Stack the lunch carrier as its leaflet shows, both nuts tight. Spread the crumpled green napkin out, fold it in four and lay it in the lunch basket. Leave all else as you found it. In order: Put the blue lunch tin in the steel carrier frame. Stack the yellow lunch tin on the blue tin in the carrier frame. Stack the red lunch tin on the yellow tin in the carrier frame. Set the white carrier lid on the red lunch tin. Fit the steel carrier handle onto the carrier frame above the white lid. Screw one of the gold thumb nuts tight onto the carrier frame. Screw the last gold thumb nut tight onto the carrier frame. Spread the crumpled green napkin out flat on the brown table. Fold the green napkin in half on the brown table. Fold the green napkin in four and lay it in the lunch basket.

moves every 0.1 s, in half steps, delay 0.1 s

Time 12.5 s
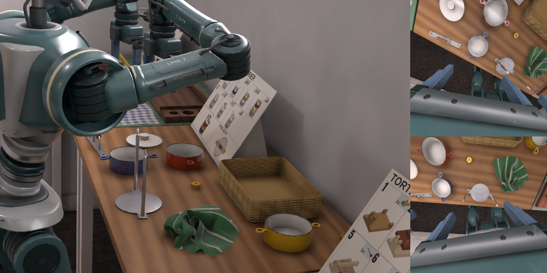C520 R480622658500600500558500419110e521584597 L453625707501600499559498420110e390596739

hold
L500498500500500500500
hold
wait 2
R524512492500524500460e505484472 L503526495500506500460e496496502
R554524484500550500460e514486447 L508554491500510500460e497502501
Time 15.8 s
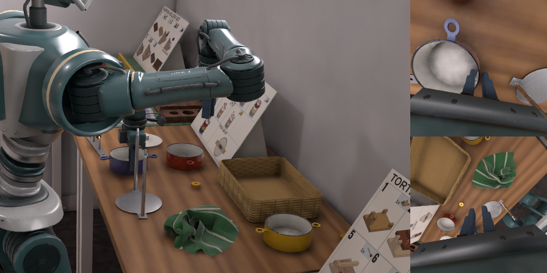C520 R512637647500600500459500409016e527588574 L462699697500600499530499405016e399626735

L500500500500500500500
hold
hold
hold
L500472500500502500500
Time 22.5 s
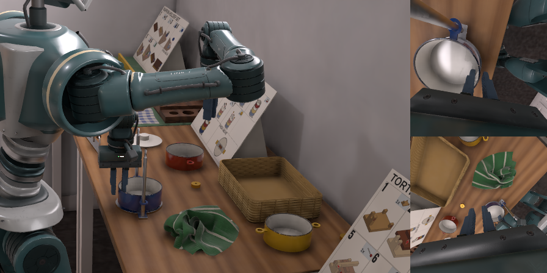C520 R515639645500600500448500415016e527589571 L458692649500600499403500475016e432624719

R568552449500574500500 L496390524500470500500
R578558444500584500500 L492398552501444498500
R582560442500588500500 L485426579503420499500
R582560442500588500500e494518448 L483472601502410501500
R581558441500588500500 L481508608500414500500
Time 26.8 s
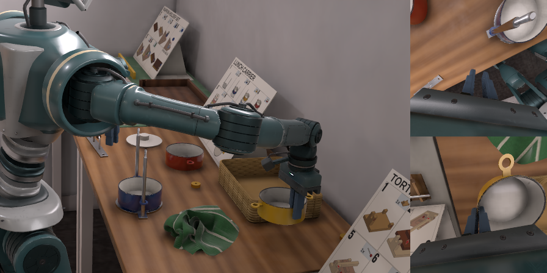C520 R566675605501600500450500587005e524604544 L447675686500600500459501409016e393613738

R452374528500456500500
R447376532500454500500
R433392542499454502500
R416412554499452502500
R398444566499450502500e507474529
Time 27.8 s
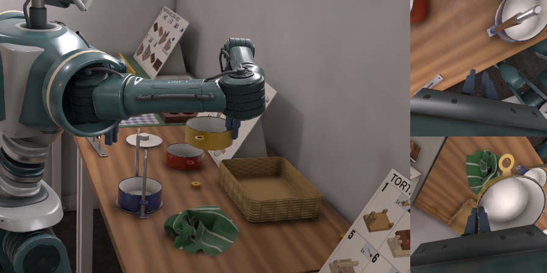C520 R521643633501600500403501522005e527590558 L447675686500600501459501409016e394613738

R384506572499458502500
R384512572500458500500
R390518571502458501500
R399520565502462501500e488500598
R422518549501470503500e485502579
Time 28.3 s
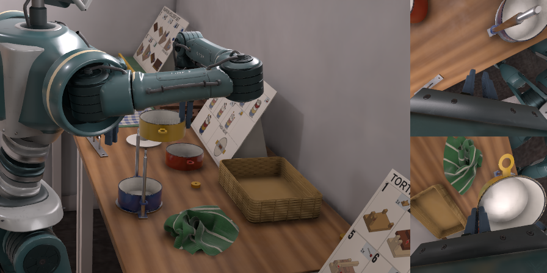C520 R493646651501600500401501486005e526590583 L447675686500600501459501409016e394613738

R446514534501480503500e488502554
R474508517502490501500
hold
hold
R500498500499500502500
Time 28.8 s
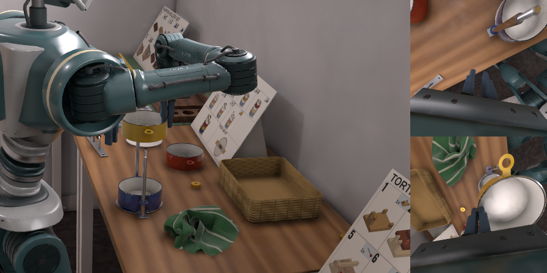C520 R486648655500600501403501476005e525590590 L447675686500600501459501409016e394613738

hold
hold
hold
R496522499
R493546500500498500500
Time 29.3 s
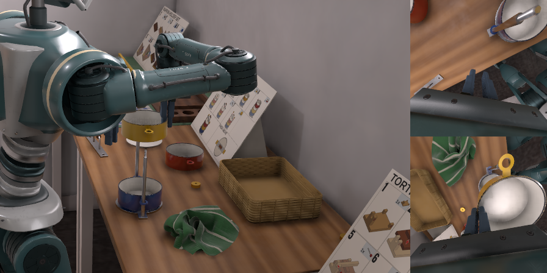C520 R485650655500600501403500476005e525591591 L447675686500600501459501409016e393613738

R490558501
R494554501
R496548499
R500538500
R500522500
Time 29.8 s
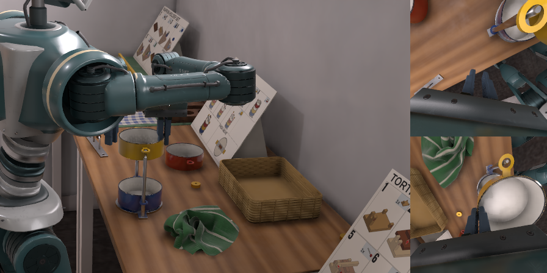C520 R484663655500600501403500475005e525598593 L447675686500600501459501409016e393613738

R500508500
hold
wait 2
R499504497
R499510497
R499514497
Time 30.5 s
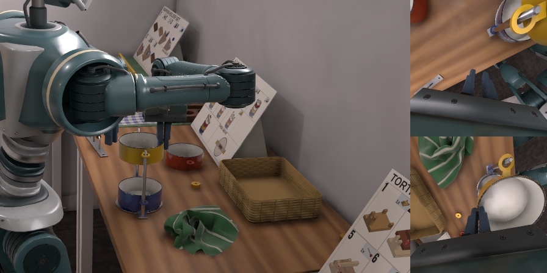C520 R484665655500600500403500475005e525599592 L447675686500600501459501409016e393613738

R500514500
R501514498
hold
hold
hold
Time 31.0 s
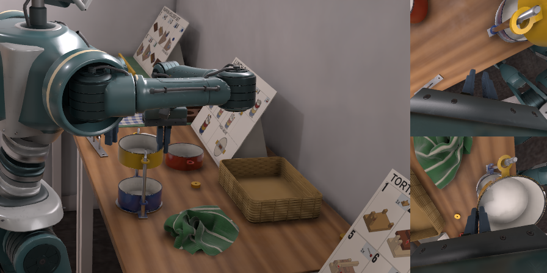C520 R484667655499600502403499475005e525600592 L447675686500600501459501409016e393613738

R504494498492500497500
R504486498486500496500
R503496499
R500510500
R501512498
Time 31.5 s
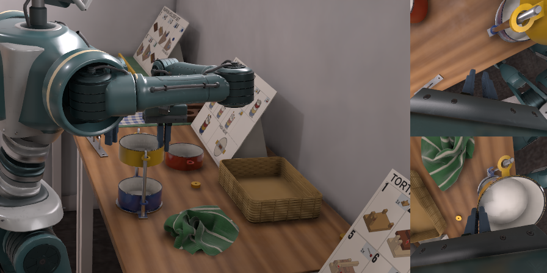C520 R484666655501600496403500475005e524600595 L446675686500600501459501409016e393613738

hold
R500500500
hold
hold
hold
R500528500497500501500
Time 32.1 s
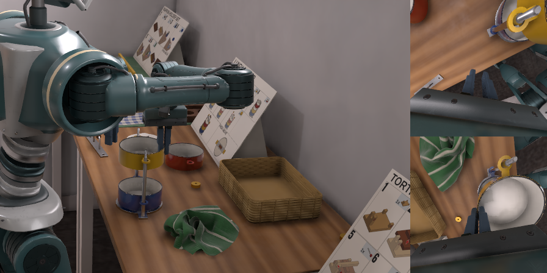C520 R484668655501600496403500475005e524600595 L447675686500600501459501409016e394613738

R500558500
R500580500497500501500
R498578499498500499500
R498564499498500499500
R499542502498500499512e495514511
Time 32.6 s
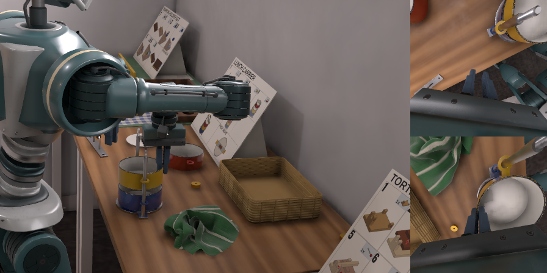C520 R484685654502600494403500475005e523609597 L447675686500600501459501409016e394613738

R500520500
hold
R500500500
hold
hold
R500472500 L518504517500510500500
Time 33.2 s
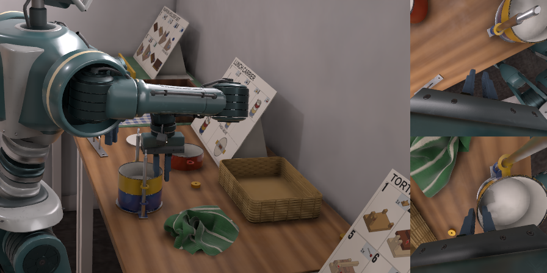C520 R484688654502600493403500476017e523610598 L447675686500600501459501409016e394614738

R504442498500498500526 L535508533500522500500
R527420492497490501500 L556512552500536500500
R554426481494480498500 L570514564500546500500
R589458471491466496500 L584516573500552500500e532492495
R615496461487456494500 L587516575500554500500e541490493
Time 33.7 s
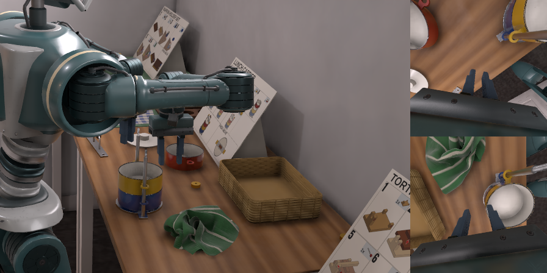C520 R495672651505599490407501462043e525600591 L461678700500600500432500427016e398613738

R627516458486452493500 L586518577500554500500
R630518457487450491500 L585518578500554500500
R630516457488450489500 L577516571501550498500
R630518457488448489500 L570514561501544498500
R629520459491448489500 L552510545501534498500
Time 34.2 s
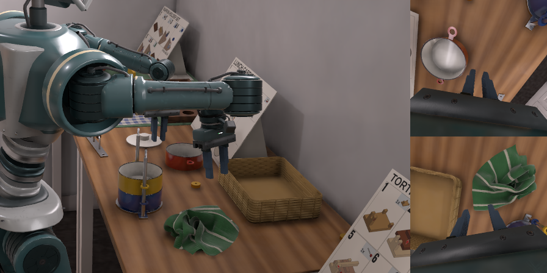C520 R528677640518597484432500426043e528600578 L482682719500600500407500463016e410613734

R630520460491448489500 L535506531500522500500
R628522460492450487500 L517504514500510500500
R629522462493450486500 L506502506501504498500
R628526463496450485500e501506467
R627524465496450485500e500508471
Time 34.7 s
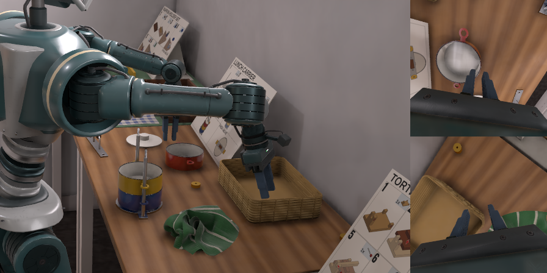C520 R561683630534593490471500404043e528601568 L486683723500600500404501473016e413614733

R628524468497448483500e500510476
R626526467498450484500e498522477
R618524468500452486500e497524479
R605522472502456487500
R580516481502466489500
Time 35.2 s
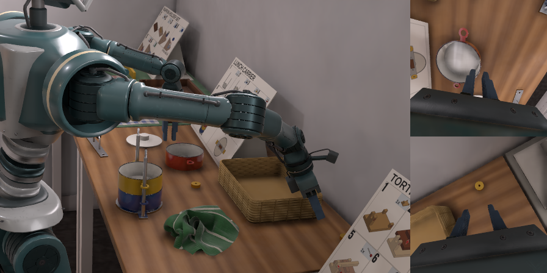C520 R593689621547588506514500401043e528606563 L486683723501600500404501473016e413614733

R554512488502478494500
R526504498502490497500
hold
R501498503
R501500503500500500500
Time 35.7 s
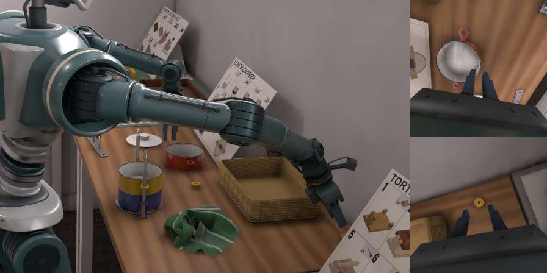C520 R600690620549586512523500403043e528609563 L486683723501600500404501473016e413614733

hold
R499500502
L500502500
L496522502
L493542503499500502500
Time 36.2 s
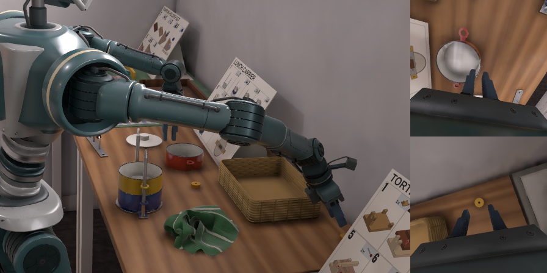C520 R600690620549587512523500403043e528609563 L486685723501600500404501473016e413615733

L493554503
L496552502
L498548499e506514494
L500540500e509512494
L500524500
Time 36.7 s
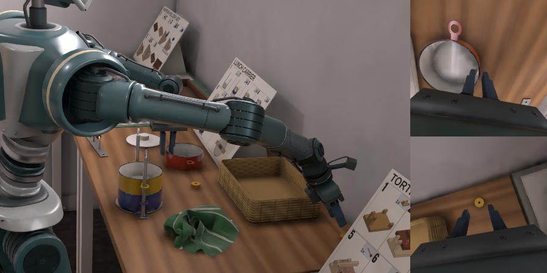C520 R600690620549587512523500403043e528609563 L485697724500600500404500473016e414620731

L500510500
hold
L500498500500500500484
hold
hold
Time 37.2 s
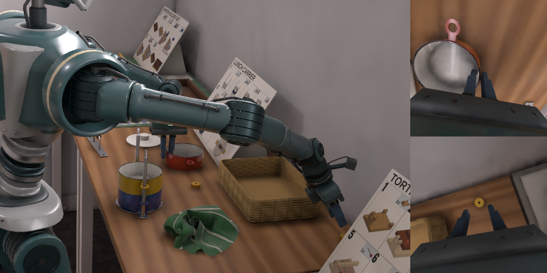C520 R600690620549587512523500403043e528609563 L485699724500600500404500473005e414621731

hold
hold
hold
L498472496
L494442487
L486418459
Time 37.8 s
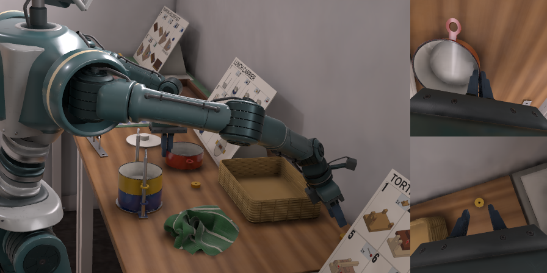C520 R600690620549587512523500403043e528609563 L485693723500600500404500473004e413618732

L473414429500502500500
L468410416
L467408413500502500500e492458509
L466408410e502456504
L465408409500502500500e510456499
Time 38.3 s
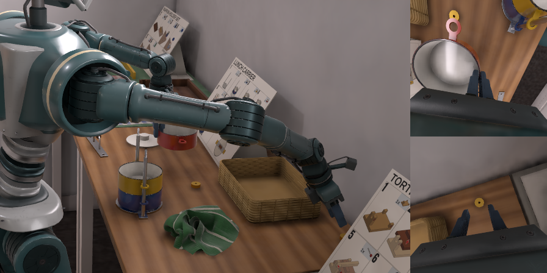C520 R600690620549587512523500403043e528609563 L477670702500600500403500474004e410608735

L465410409500502500500
L465410409
L466410407499502502500
L465414404
L463432398500502500500
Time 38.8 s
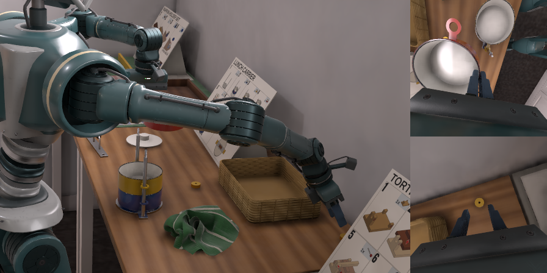C520 R600690620549587512523500403043e528609563 L468647678500600500403500476004e417598732

L460458391500502500500
L458494390500504500500e567482458
L463522398e565496457
L472532423e551504464
L481526449
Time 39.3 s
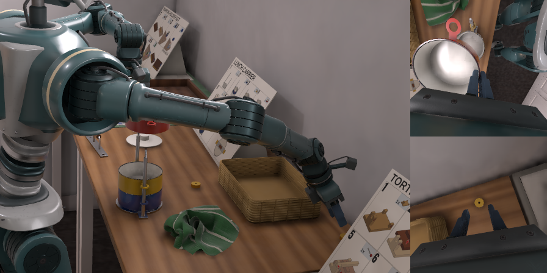C520 R600690620549587512523500403043e528609563 L459646652499600500403499478004e433594722

L492512476
L497506491
hold
hold
hold
L500498500
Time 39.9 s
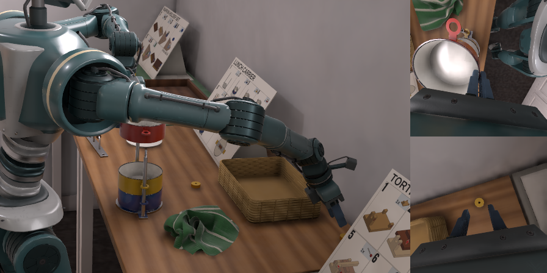C520 R600690620549587512523500403043e528609563 L457648649499600500403499477004e435595720

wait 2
L501520498
L501544498501498498500
L500554500
L502550501
L503544499
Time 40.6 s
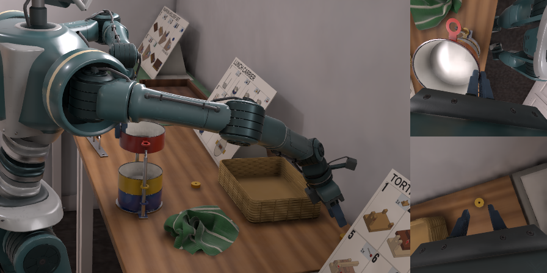C520 R600690620549587512523500403043e528609563 L458658649499600500403500477004e436600720

L501536498
L501520498
hold
hold
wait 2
L499504502
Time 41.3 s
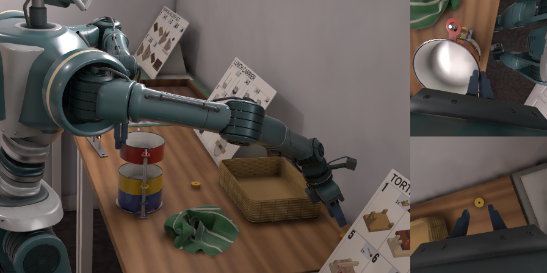C520 R600690620549587512523500403043e528609563 L458663649500600500403500477004e436603720

L498510503
L498514503
L499512502
L500508500
L500506500
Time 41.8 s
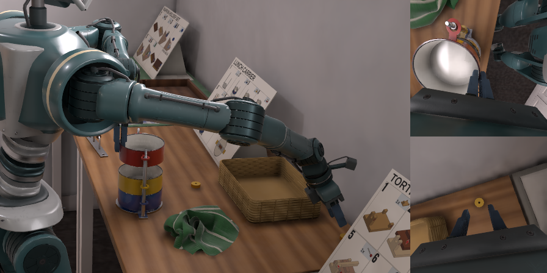C520 R600690620549586512523500403043e528609563 L458665649500600502403501477004e436604720

hold
hold
hold
L501492498496498502500
L499486497
R500500500 L499494497
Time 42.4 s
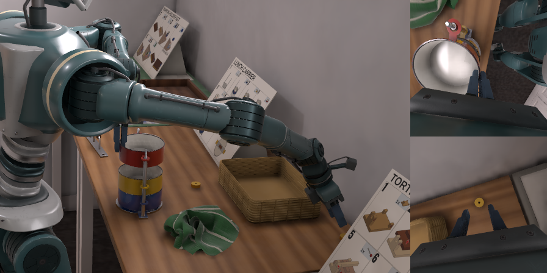C520 R600690620549587512523500403043e528609563 L458664649499600500403499476004e435604720

L499510497
L501512498
hold
L500500500
L500500500
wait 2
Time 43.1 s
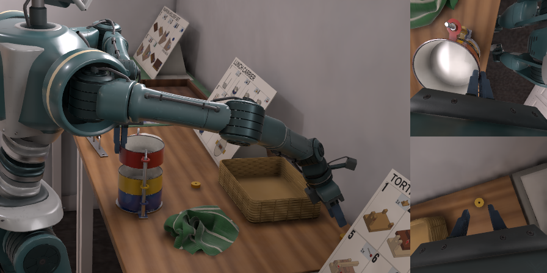C520 R600690620549587512523500403043e528609563 L458666649499600500403499476004e436605720

L500520500
L500538500
L500542500
L500532500500500500512
L500518500
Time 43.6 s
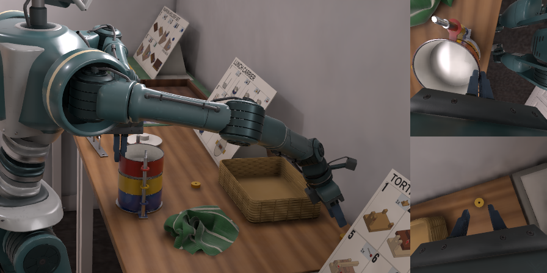C520 R600690620549587512523500403043e528609563 L458674649499600500403499476010e436610720

hold
hold
L500500500
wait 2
L500474500
L499446504500500500534
L497426522501496498500
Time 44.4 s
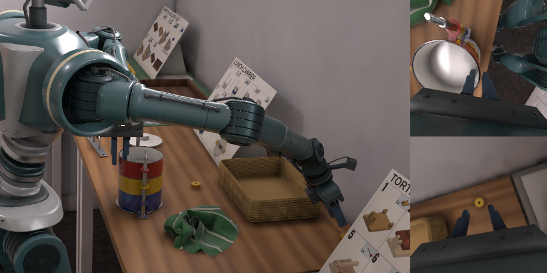C520 R600690620549587512523500403043e528609563 L458671649499600500403499476016e435607720

Re500500500 L492426545501490498500e459448535
L486460578500482500500
L483498604500476500500
L482522620500472500500
L479526621500474500500
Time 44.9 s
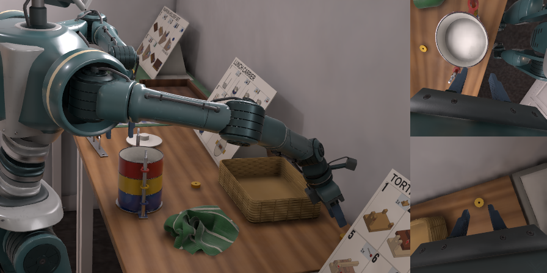C520 R600690620549587512523500403043e528609563 L455661667500600500407500462050e414602733

L482526620500474500500
L487524619500472500500
L494526621502472501500
L501528621502472501500
L512528619500472500500e451502501
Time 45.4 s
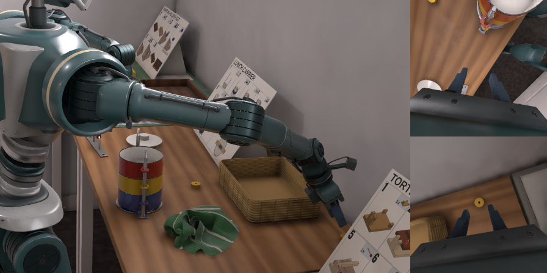C520 R600690620549587512523500403043e528609563 L451668699500600500419500441050e387605740

L521530620500472500500e468502500
L525532618501472498500e486502500
L529534618501472498500e503510499
L531530615501474498500
L531530615500474500500
